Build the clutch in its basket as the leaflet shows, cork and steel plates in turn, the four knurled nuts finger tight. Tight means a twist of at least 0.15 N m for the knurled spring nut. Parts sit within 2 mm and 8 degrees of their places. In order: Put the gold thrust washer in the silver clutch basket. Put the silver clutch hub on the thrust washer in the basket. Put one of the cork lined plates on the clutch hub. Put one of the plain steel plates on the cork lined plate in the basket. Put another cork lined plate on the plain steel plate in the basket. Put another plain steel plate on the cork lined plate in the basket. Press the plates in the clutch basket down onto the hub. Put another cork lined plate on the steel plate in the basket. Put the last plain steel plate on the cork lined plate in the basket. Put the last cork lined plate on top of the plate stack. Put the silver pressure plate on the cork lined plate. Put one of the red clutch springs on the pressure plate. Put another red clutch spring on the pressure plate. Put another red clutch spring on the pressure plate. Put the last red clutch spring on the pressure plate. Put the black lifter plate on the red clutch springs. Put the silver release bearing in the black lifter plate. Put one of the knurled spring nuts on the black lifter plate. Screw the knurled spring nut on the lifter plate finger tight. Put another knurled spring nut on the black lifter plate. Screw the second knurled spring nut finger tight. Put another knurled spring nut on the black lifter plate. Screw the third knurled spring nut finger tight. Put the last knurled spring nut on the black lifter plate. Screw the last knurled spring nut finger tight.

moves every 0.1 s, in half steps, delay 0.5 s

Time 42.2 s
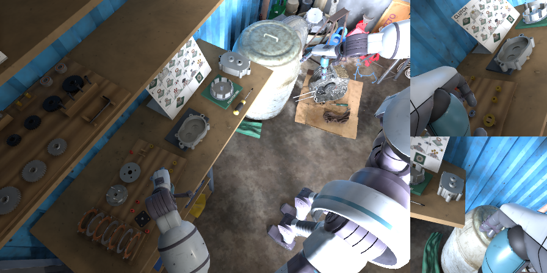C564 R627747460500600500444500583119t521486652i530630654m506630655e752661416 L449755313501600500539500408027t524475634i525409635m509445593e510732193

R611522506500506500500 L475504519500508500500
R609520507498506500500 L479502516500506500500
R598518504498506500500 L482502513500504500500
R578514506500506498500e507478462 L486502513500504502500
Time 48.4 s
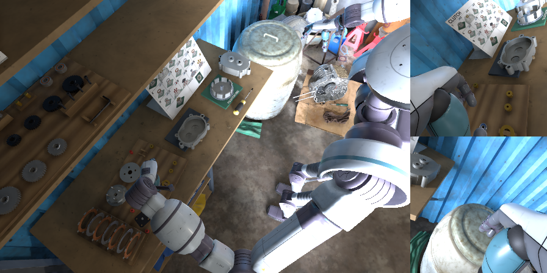C564 R643758515500600500432500573119t521486652i530630654m506630655e744636453 L434757324500600501525501403027t524475634i525409635m509445593e521736232

Re463476478 Le482532499
Re462476479 L500498500e484532499
R500500500e460476481 L500498500e484528499
R500502500e460478483 L500502500e486526501
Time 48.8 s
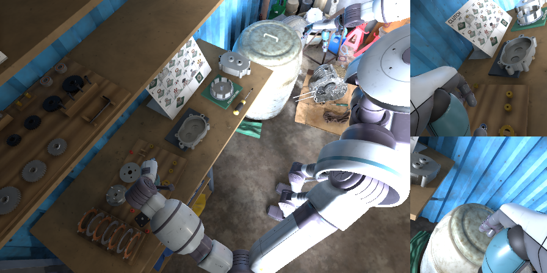C564 R643758515501600500432500573119t521486652i530630654m506630655e742634451 L434757324500600500525500403027t524475634i525409635m509445593e519740231

Re465480486 Le488522502
Re472484491 L500502500e492516501
R500502500 L500502500e496510501
hold
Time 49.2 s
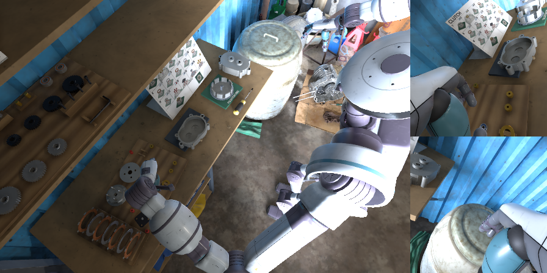C564 R643757515501600500432500573119t521486652i530630654m506630655e734630447 L434757324500600500525501403027t524475634i525409635m509445593e516746231

hold
hold
hold
hold
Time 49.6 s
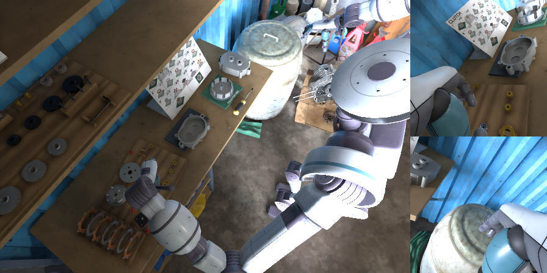C564 R643757515500600500432500573119t521486652i530630654m506630655e727626444 L434757324500600501525501403027t524475634i525409635m509445593e513751231

L500518500
L500536500
L500558500
L500572500
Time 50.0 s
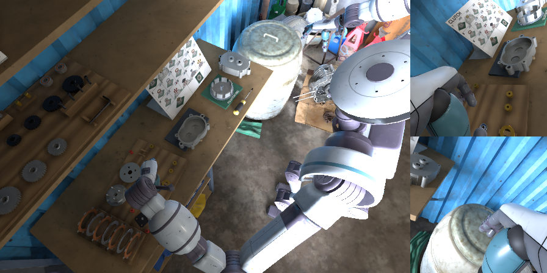C564 R643758515500600500432500573119t521486652i530630654m506630655e726625444 L434757324500600501525501403027t524475634i525409635m509445593e513751231

L502582500
L502580500
L500566500
L500546500
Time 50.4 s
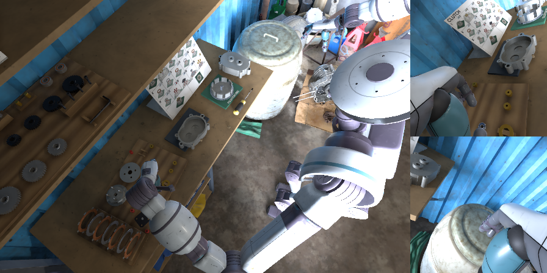C564 R643758515500600500432500573119t521486652i530630654m506630655e726625444 L434761324500600501525501403027t524475634i525409635m509445593e514752231

L500524500
hold
hold
hold
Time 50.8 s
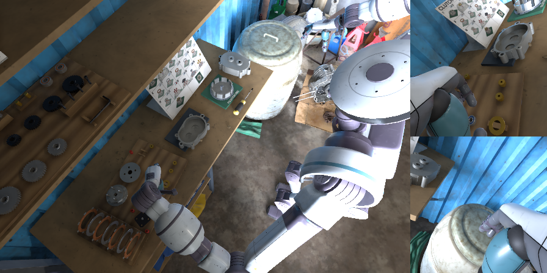C564 R643758515500600500432500573119t521486652i530630654m506630655e726625444 L434776324500600501524501403027t524475634i525409635m509445593e519758230

L507516505
L510530510
L512538510
L507530507
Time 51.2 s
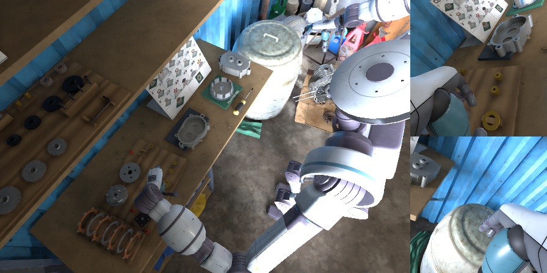C564 R643758515500600500432500573119t521486652i530630654m506630655e726625444 L434782324500600501525501403027t524475634i525409635m509445593e520760230

L505528503
L500524500
L500516498
hold
hold
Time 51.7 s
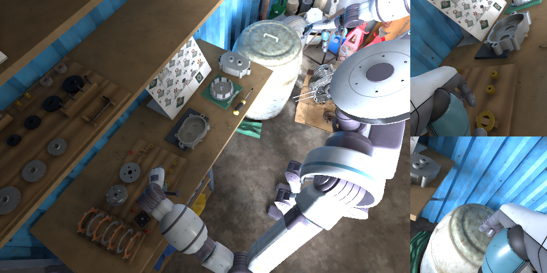C564 R643758515500600500432500573119t521486652i530630654m506630655e726626444 L436787325500600501524501403027t524475634i525409635m509445593e522762230

hold
Lt500496500i500503500
L498500500t500495500i500505500
Lt500495500
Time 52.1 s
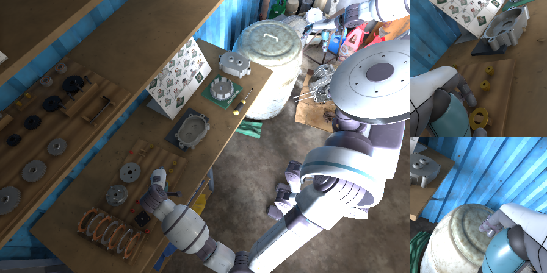C564 R643758515500600500432500573119t521486652i530630654m506630655e726626444 L437792326500600501525501403027t524475634i525409635m509445593e524764230

Li500505500
Lt500498499i500505500
L500498500i501505500
Lt500501499i500501499
Lt500499500i500501499m500500497
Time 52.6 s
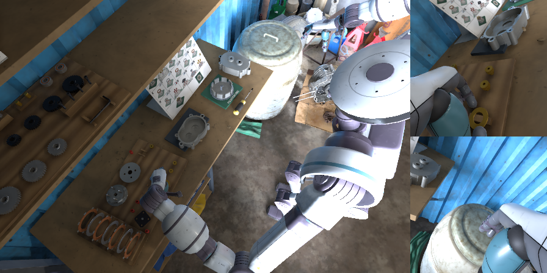C564 R643758515500600500432500573119t521486652i530630654m506630655e726626444 L436792326500600501525501403022t524471634i525412635m509445593e524764230

L500498500m500501496
L500492500t500497500i500503500
L500484500m500500496
L500478500t500497499i500504499m500500496
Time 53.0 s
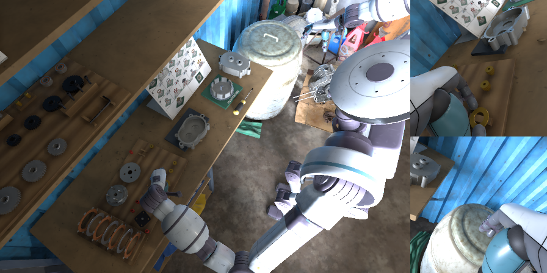C564 R643758515500600500432500573119t521486652i530630654m506630655e726626444 L436792326500600501525501403018t524469633i525417635m509445593e523764230

L500474500i501504499m500500496
L500472500m500500496
L500476500m500500496
hold
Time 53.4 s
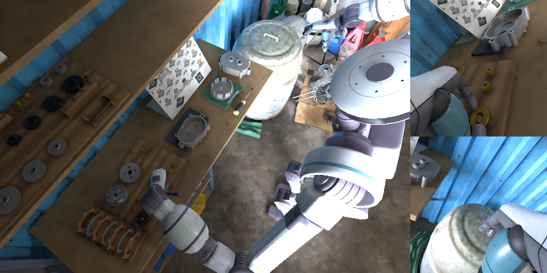C564 R643758515500600500432500573119t521486652i530630654m506630655e726626444 L436791326500600501525501403016t524469633i526417635m509446589e523763230

Lt500497499m500499498
L500500500
hold
L503488504500502500500
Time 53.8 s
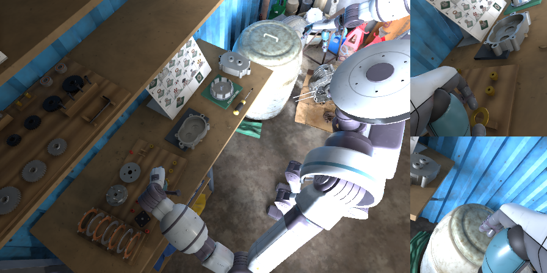C564 R643758515500600500432500573119t521486652i530630654m506630655e726626444 L436786326500600501524501403016t524468633i526417636m509446585e522762230

L505468507
L513446524
L527436550
L540440574500502498500
L549452589
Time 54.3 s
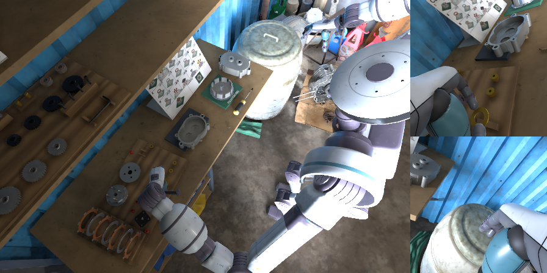C564 R643758515500600500432500573119t521486652i530630654m506630655e726626444 L436785326500600501525501403016t524468634i526417636m509445581e521761230

R500500502 L552466598500502500500
L553476602500504500500
L553482602
L555488602502504500500
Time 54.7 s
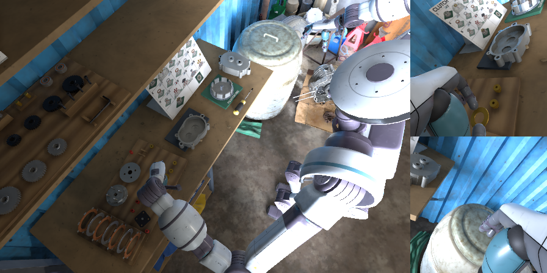C564 R643758514500600500432500573119t521486652i530630654m506630655e726626444 L438777329500600501524501403016t524468634i526417636m509445581e518759232

L557492601e481526575
L557494601502502500500
L556496604
L556498604502502500500
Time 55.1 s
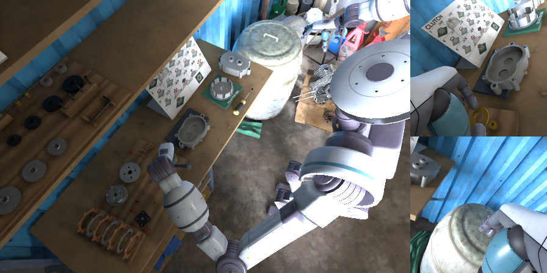C564 R643758515500600500432500573119t521486652i530630654m506630655e726625444 L450767350500600500522500402016t524468634i526417636m509445581e512761242

L556500604
L555500602500504500500
L556498604
L556500604
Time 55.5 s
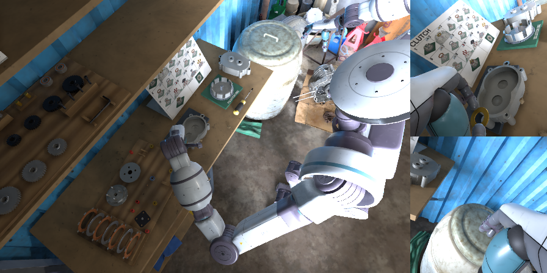C564 R643758515500600500432500573119t521486652i530630654m506630655e726625444 L462765371500600500520500402016t524468634i526417636m509445581e508766257

L556502604
L555502602502502500500
L557500601
L557502601502504502500
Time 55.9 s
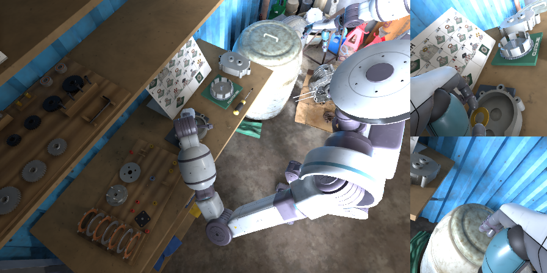C564 R643758515500600500432500573119t521486652i530630654m506630655e726625444 L473765393500600500518500402016t524468634i526417636m509445581e504769275

L556504604
L556508604500504500500
L555512602
L555514602502502502500e501478575
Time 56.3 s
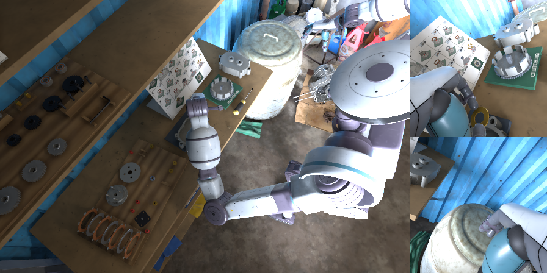C564 R643758515500600500432500573119t521486652i530630654m506630655e726625444 L485765414501600500517500402016t524468634i526417636m509445581e503770294

L555520600502502502500e500476567
L550528595
L542540576502502500500
L527544550
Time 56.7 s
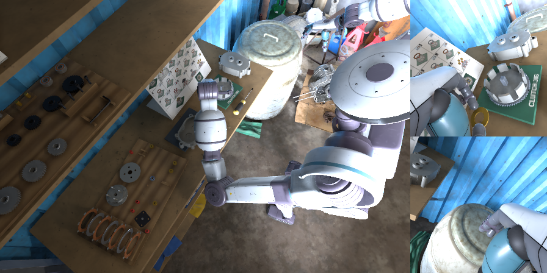C564 R643758515500600500432500573119t521486652i530630654m506630655e726625444 L497766436501600500515500401016t524468634i526417636m509445581e505770313

L513536526
hold
L500504500
L500500498
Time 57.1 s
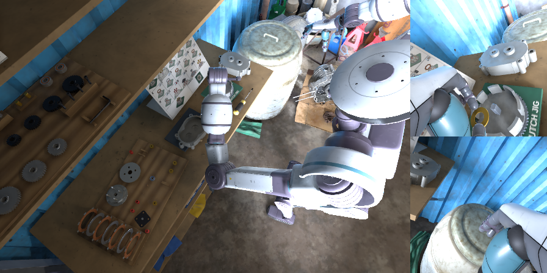C564 R643758515500600500432500573119t521486652i530630654m506630655e726625444 L508770456500600500514500401016t524468634i526417636m509445581e506767329

hold
L500504500
L500512498
L499518496
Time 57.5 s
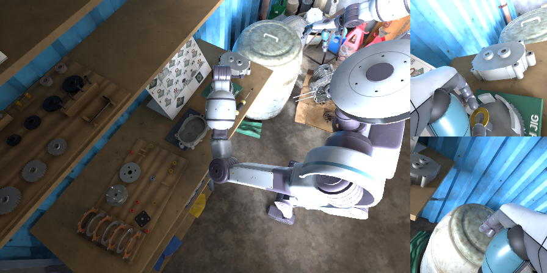C564 R643758515500600500432500573119t521486652i530630654m506630655e726625444 L512777464500600500513500401016t524468634i526417636m509445581e510769334

L498518498
L498514500500502502500
L496508503
L496510503500500500500
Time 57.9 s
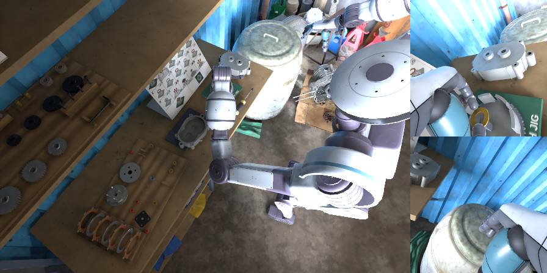C564 R643758515500600500432500573119t521486652i530630654m506630655e726625444 L512777464500600501513501401016t524468634i526417636m509445581e510770333

L498514502
L500514500
hold
hold
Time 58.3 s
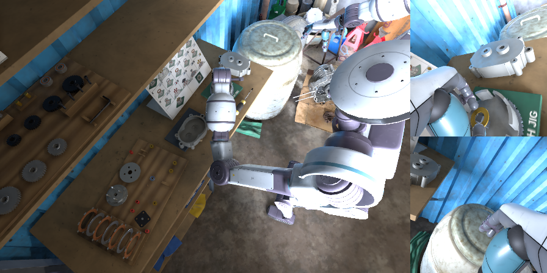C564 R643758515500600500432500573119t521486652i530630654m506630655e726625444 L511780463500600501513501401016t524468634i526417636m509445581e511771332

hold
Lt500499500i500503499
Lt501500500i500501500
Lt500501500i500499500
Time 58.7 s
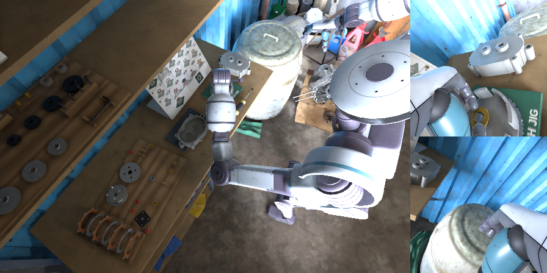C564 R643758515500600500432500573119t521486652i530630654m506630655e726625444 L511783464500600501512501401016t524468634i526417636m509445581e511772332

hold
Lt500502500i500498500
Lt500503500i500498500
Lt500508502i500495500m500500501
Lt500508501i499495499m500501506
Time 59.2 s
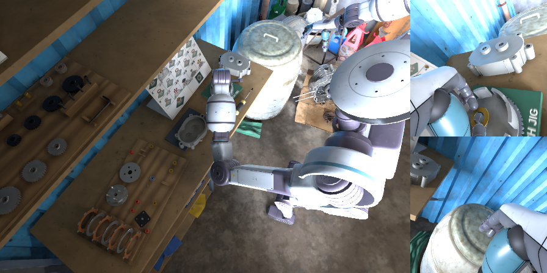C564 R643758515500600500432500573119t521486652i530630654m506630655e726625444 L511783464500600500513501401016t524468634i526417636m509445581e511772332

Lt500508500m500500507
Lt499506499m500500507
L500492498m500500506
L500474498t499502499
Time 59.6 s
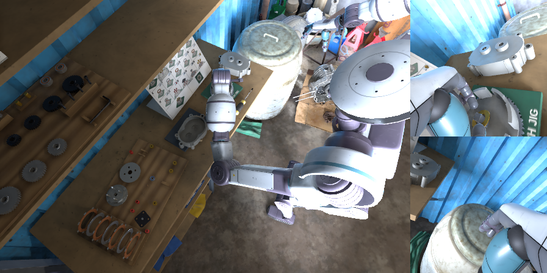C564 R643758515500600500432500573119t521486652i530630654m506630655e726625444 L511783464500600500513500401018t524469633i526415636m509445581e511772332

L500456500t499500499m500500503
L500450502t500496500
L500460502
hold
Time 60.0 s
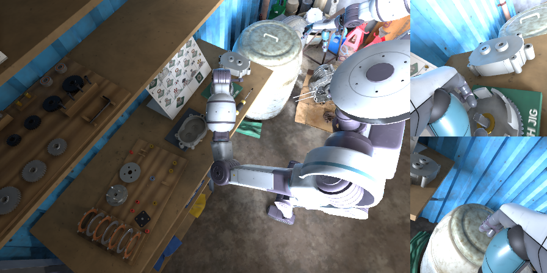C564 R643758515500600500432500573119t521486652i530630654m506630655e726625444 L511783463500600500513500401028t525476633i525411635m509445589e511772332

L500496500
hold
hold
Lt500500502i499499503
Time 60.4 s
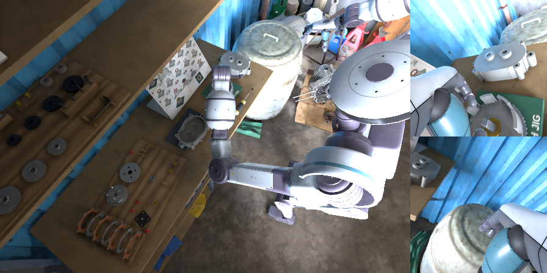C564 R643758515500600500432500573119t521486652i530630654m506630655e726625444 L511775463500600501513501401028t524476633i525411635m509446592e510769334

Lt501505509i498491512
Lt501520518i497476518
Lt502531518i498468515
Lt498533509i499474506
Lt497522501
Lt496510498i500494498
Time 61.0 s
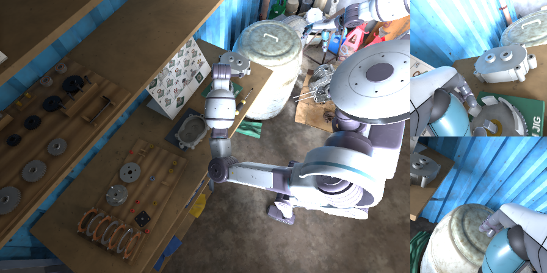C564 R643758515500600500432500573119t521486652i530630654m506630655e726625444 L511773463500600501513501401025t524473634i525410636m509445593e509768335

Lt498504499
hold
L500496498t500494501i500507501
L495480493t500490501i500511502
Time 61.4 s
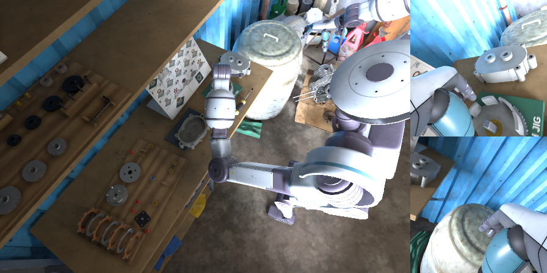C564 R643758515500600500432500573119t521486652i530630654m506630655e726625444 L511773463500600501513501401072t525503654i521376654m509445593e509768335

L485462482t500489501i500513502
L465454462500498500500t500490500i500512501
L446458439t500490500i500511500
L433466423500496500500t500489500i500509500
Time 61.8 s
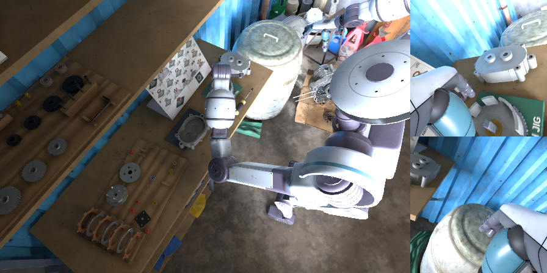C564 R643758515500600500432500573119t521486652i530630654m506630655e726625444 L511773463500600501513501401085t521514652i521371653m509445593e509768335

L428474418t500494500i500503500
L426482416500496498500t500499500e472488426
L426488416498496498500t500495500i500506500m500500499
L426490416498496500500t500499500i500501500m500500501
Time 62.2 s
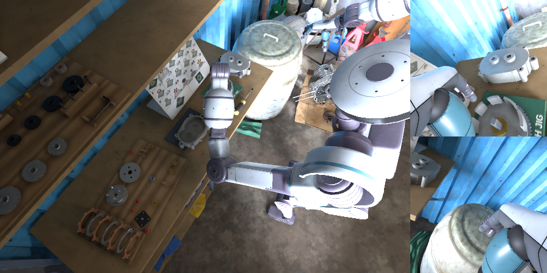C564 R643758515500600500432500573119t521486652i530630654m506630655e726625444 L508767460500600501513501401066t522502653i521385655m509445593e507765333

L426494416500496500500t500495500i500504500m500501500
L424496416500496500500t499500500i500498500m500500501
L426500416
L426498416498496500500t500501500
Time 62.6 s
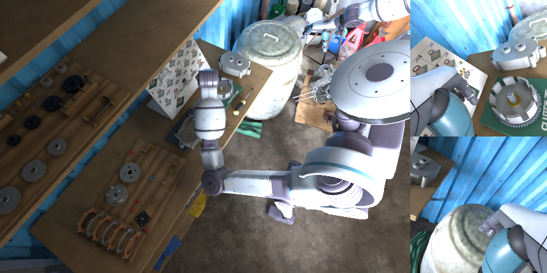C564 R643758515500600500432500573119t521486652i530630654m506630655e726625444 L493761443500600501515501401053t522493653i521392655m509445593e501763319

L424500416
L426500416500496498500
L425502414
L425500414500496500500
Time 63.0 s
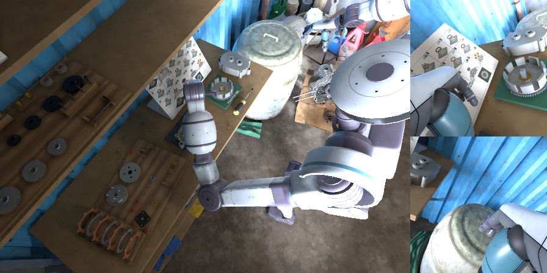C564 R643758515500600500432500573119t521486652i530630654m506630655e726625444 L478759426500600501518501402048t522489653i521396655m509446593e497762303

L424500416
L426500416498496500500
L426500416
L426500416
